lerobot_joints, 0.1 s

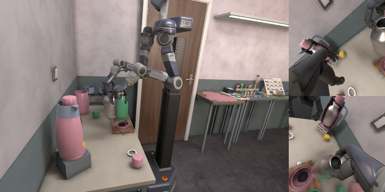R joints -46 18 9 89 -3 -74 0, 424 84 308, -6 -4 -100, 80 59 -8, 44, tips 15 17 124, 24 77 125, 7 75 125, -10 42 56, -22 42 51. L joints -28 -16 49 116 22 -70 -17, 379 306 312, 0 0 -100, -100 -1 0, 64, tips 15 -7 124, 24 -86 125, 7 -86 125, -10 -40 66, -21 -39 60. Torso joints 829. Base. Camera 492 1215 635, -27 -92 -29, -96 26 8
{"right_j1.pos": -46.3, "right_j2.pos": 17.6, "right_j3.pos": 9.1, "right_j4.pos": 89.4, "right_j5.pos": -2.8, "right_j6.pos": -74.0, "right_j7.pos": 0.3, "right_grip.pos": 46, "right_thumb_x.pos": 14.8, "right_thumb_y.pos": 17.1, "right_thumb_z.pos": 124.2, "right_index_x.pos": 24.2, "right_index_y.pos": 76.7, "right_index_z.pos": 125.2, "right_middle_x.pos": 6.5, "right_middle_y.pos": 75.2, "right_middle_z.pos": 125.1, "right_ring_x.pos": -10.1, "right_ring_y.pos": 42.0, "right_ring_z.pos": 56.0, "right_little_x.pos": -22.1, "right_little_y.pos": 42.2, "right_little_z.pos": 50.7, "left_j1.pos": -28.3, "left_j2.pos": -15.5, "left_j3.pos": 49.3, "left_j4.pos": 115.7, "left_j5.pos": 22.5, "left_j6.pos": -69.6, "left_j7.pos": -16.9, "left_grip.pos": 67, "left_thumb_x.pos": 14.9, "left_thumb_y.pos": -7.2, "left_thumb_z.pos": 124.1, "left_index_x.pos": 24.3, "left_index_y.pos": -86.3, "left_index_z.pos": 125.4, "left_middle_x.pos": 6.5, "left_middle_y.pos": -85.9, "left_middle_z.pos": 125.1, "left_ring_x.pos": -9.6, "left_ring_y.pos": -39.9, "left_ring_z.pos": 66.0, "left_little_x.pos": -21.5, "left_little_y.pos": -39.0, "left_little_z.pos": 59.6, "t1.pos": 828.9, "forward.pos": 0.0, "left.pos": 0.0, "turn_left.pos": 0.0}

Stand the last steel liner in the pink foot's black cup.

{"right_j1.pos": -49.8, "right_j2.pos": 13.0, "right_j3.pos": 6.7, "right_j4.pos": 94.4, "right_j5.pos": -3.8, "right_j6.pos": -76.2, "right_j7.pos": 4.1, "right_grip.pos": 30, "right_thumb_x.pos": 16.0, "right_thumb_y.pos": 36.5, "right_thumb_z.pos": 120.2, "right_index_x.pos": 22.8, "right_index_y.pos": 65.0, "right_index_z.pos": 123.2, "right_middle_x.pos": 6.3, "right_middle_y.pos": 66.0, "right_middle_z.pos": 122.0, "right_ring_x.pos": -10.6, "right_ring_y.pos": 41.5, "right_ring_z.pos": 56.7, "right_little_x.pos": -21.7, "right_little_y.pos": 42.2, "right_little_z.pos": 50.5, "left_j1.pos": -28.3, "left_j2.pos": -15.5, "left_j3.pos": 49.3, "left_j4.pos": 115.6, "left_j5.pos": 22.4, "left_j6.pos": -69.6, "left_j7.pos": -16.9, "left_grip.pos": 67, "left_thumb_x.pos": 15.0, "left_thumb_y.pos": -7.0, "left_thumb_z.pos": 124.1, "left_index_x.pos": 24.2, "left_index_y.pos": -86.5, "left_index_z.pos": 125.4, "left_middle_x.pos": 6.5, "left_middle_y.pos": -85.3, "left_middle_z.pos": 125.1, "left_ring_x.pos": -9.6, "left_ring_y.pos": -39.8, "left_ring_z.pos": 66.0, "left_little_x.pos": -21.3, "left_little_y.pos": -39.0, "left_little_z.pos": 59.7, "t1.pos": 829.0, "forward.pos": 0.0, "left.pos": 0.0, "turn_left.pos": 0.0}
